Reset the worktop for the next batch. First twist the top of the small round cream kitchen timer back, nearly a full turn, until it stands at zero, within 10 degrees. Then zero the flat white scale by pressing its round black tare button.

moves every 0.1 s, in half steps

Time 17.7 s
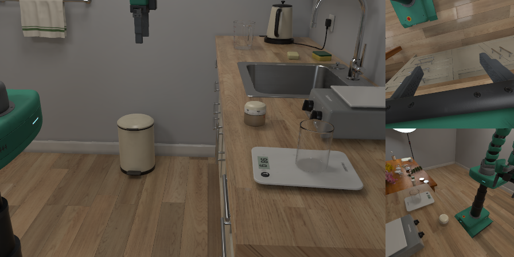C522 R462548544500600501504499600110e424449510

R500498500500500500484
R511498496500510500500
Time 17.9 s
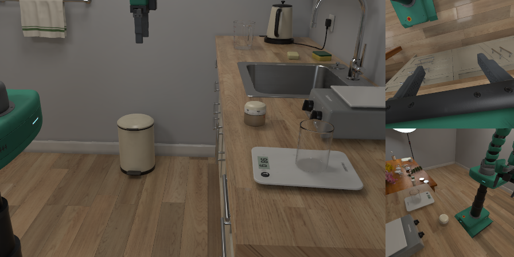C522 R462548544500600501504499600094e424449510

R528500489500524500500
R559506477500546500500
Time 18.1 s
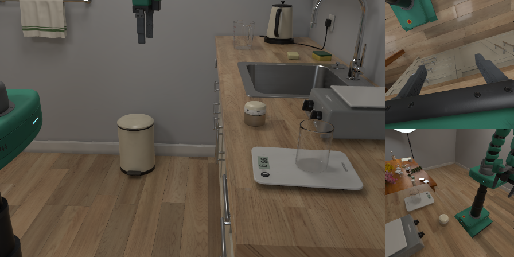C522 R464549543500600501512499599094e426450510

R583510466500568500500
R604516456500586500500
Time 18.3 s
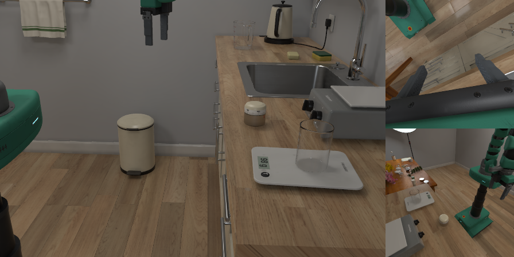C522 R476550539500600501541500591094e431452509

R615516450500594500500
R621514449500598498500
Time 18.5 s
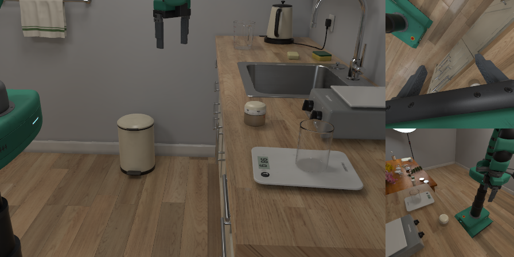C522 R488551533499600501570500571094e440455508

R619518449498598498500
R619516451500600498500
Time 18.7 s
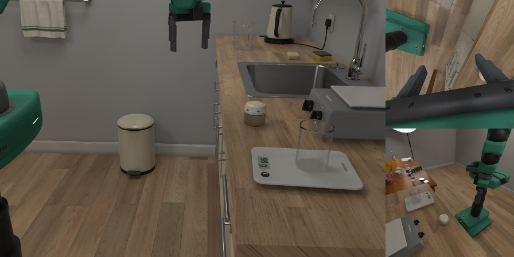C522 R498553529500600500586500550094e449459505

R621520449500600498500
R623522449500600498500
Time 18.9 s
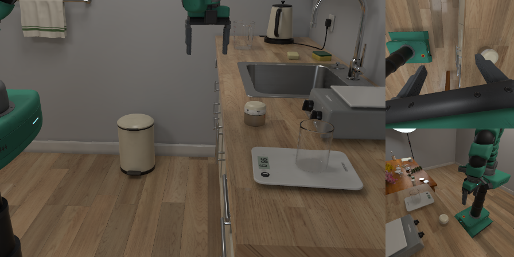C522 R513555523499600500600501508094e460465502

R619528451500598498500
R617536454501600496500
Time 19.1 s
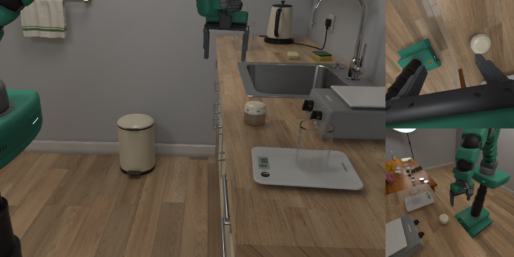C522 R526558518499600499596501472094e470472498

R606550456501596496500
R589560463499588496500
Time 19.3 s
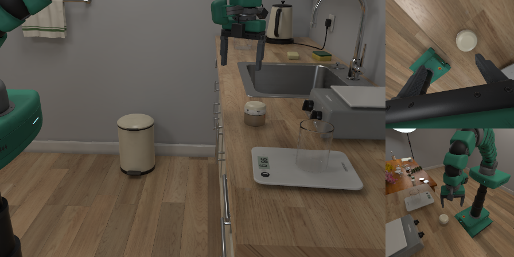C522 R537564513499600500581500442094e480481494

R564570472500578498500
R536562487502558498500
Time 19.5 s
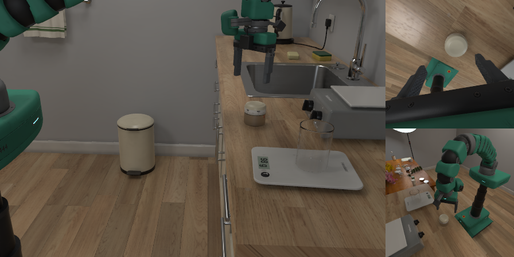C522 R542571511498600499564501423094e487490493

R515546493501540496500
R504528497499524496500
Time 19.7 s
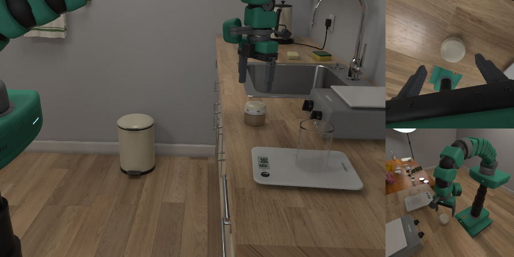C522 R544575510500600500554500416094e489494492

hold
R498502500
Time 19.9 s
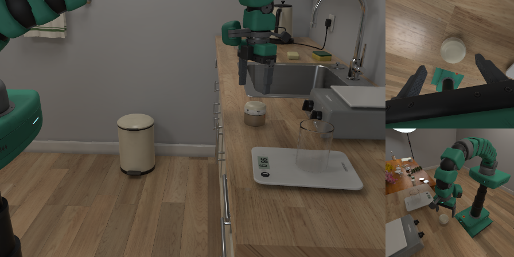C522 R544576510500600499551500414094e488494493

hold
hold
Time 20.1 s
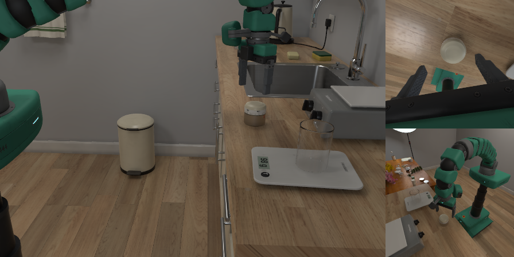C522 R544576510500600499552500414094e488494493

hold
hold
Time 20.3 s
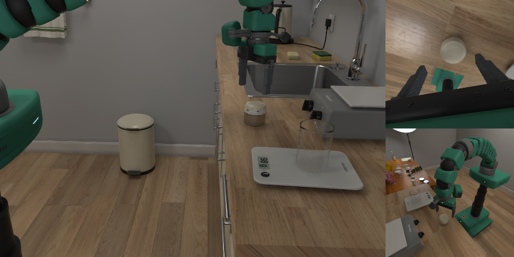C522 R544576510500600500552500414094e488494493

R498494500
hold
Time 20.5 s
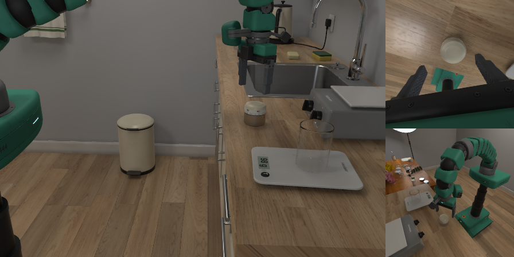C522 R544576510500600500552500414094e488494493

hold
hold
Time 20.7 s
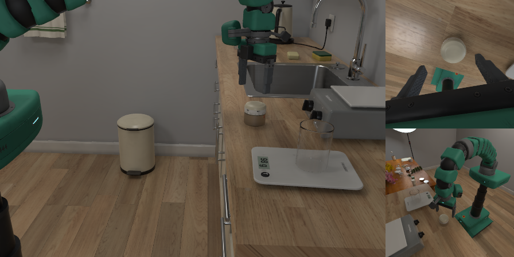C522 R544576510500600500552500414094e488494493

R502506498500502500500
R505520495500504500500
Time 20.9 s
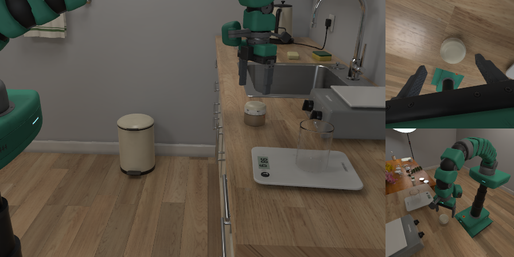C522 R544577510500600500551500414094e488494493

R509538492502506500500
R509550492502508500500
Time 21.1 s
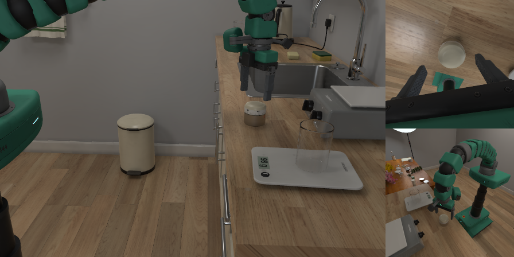C522 R545582509500600500549500413094e490497492

R505550493500508500500
R500542498500508500500
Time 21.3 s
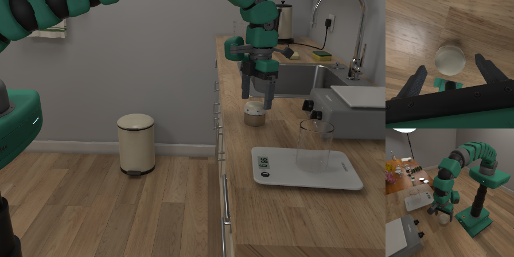C522 R546588509499600500546500411094e491501492

R498528498500506500500
R500516500
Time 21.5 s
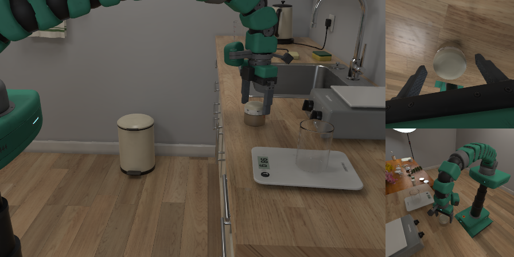C522 R546591508499600500544500410094e492503492

R500506500
hold
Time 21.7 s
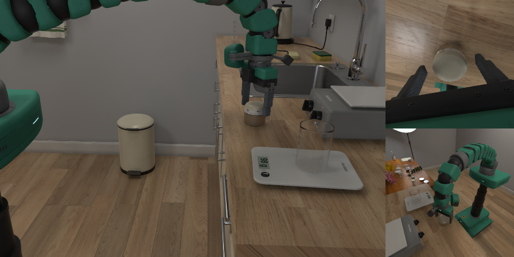C522 R546592508499600500544500410094e492504492

hold
hold
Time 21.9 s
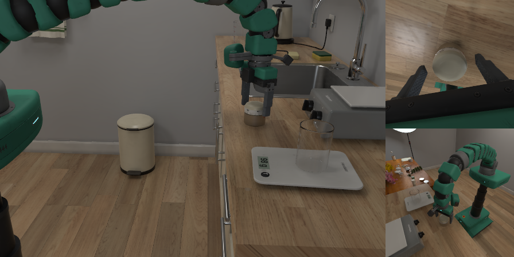C522 R546592508499600500545500410094e492504492

R500498500500502500460
R498498500500502500460
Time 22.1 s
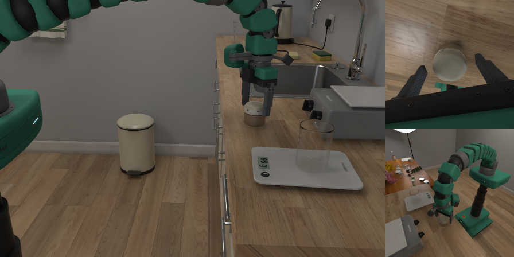C522 R546592508499600500544500410086e492504492

R498498500500500500460
R498496500502500500460
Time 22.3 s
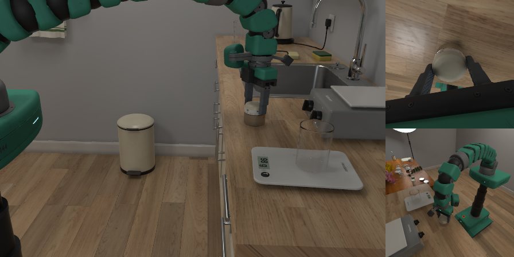C522 R546592508499600500544500410061e492504492

R500496500502500500490
R500502500500500500490
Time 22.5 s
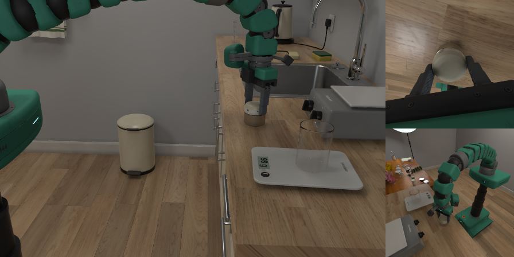C522 R546592508499600501544501410061e492504492

R498508500500500498490
R498512500
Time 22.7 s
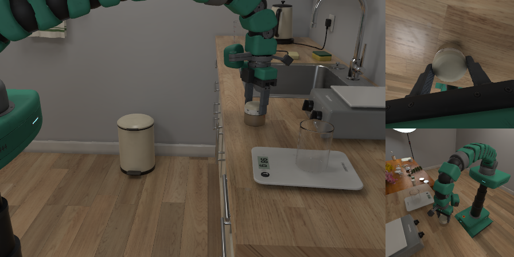C522 R546592508500600501544500410061e492504492

R498514500500500500500
hold
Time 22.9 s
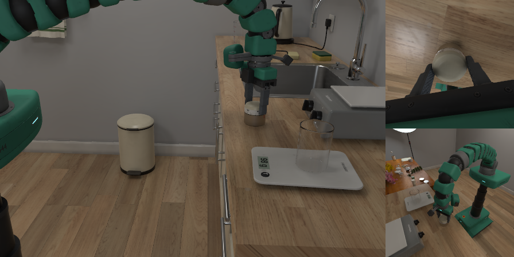C522 R546592508501600501544500410061e492504492

hold
R498516500500496502500
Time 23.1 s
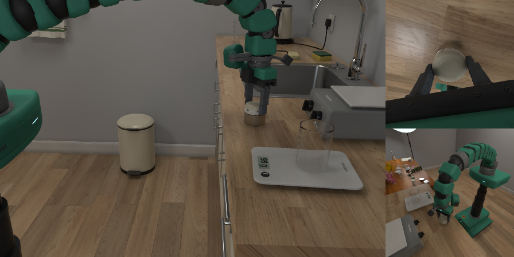C522 R546592508500600501544500410061e492504492

R498516500500490502500
R498514500500476502500
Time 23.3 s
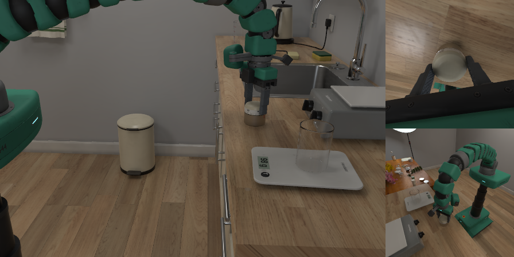C522 R546592508500600501548500412061e492504492

R498514500500462502500
R498514500500442502500
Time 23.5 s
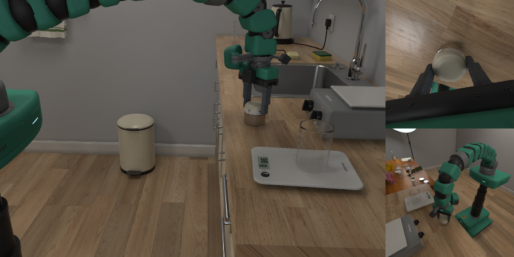C522 R546592508500600501561500421061e492504492

R498516500500430502500
R498516500498440502500
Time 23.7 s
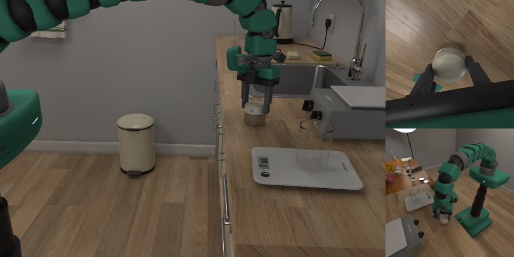C522 R546592508500600500579500439061e492504491

R498514500498458502500
R498514500500470502500
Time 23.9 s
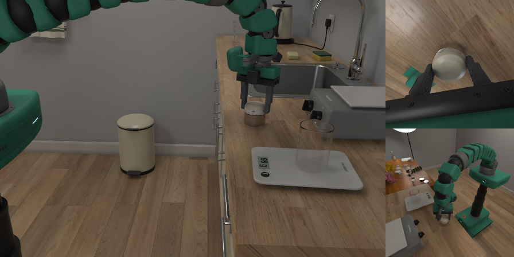C522 R546592508500600500586500450061e492505491

R498514500500472502500
R498516500500472502500
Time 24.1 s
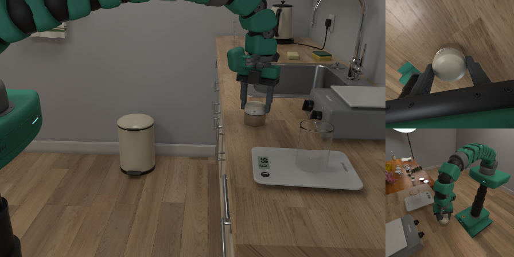C522 R546592508500600500591500459061e492505491

R498516500500472502500
R498516500500472502500
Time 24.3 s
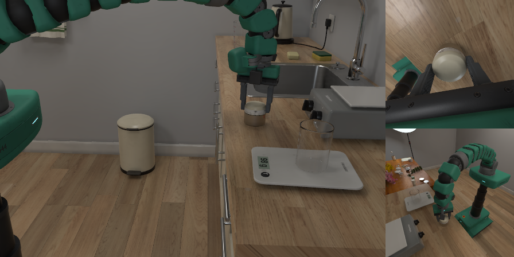C522 R546592508500600500595500468061e492505490

R498516500500468502500
R498516500500452502500
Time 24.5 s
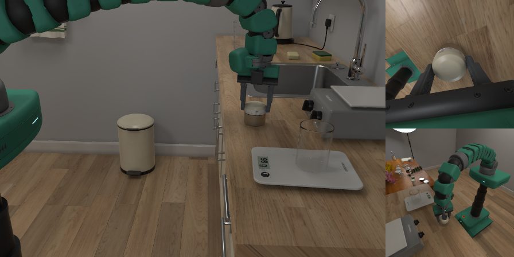C522 R546592508500600500598500480061e492505490

R498516500500432502500
R498516498500420502500
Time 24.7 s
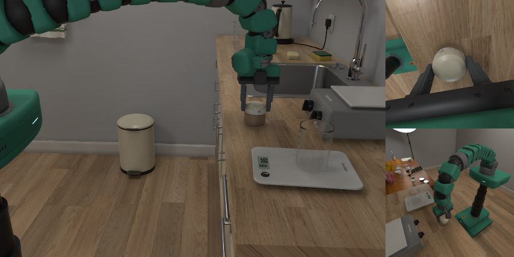C522 R546592508500600500600500506061e492506490

R498516498500416502500
R498518498500416502500
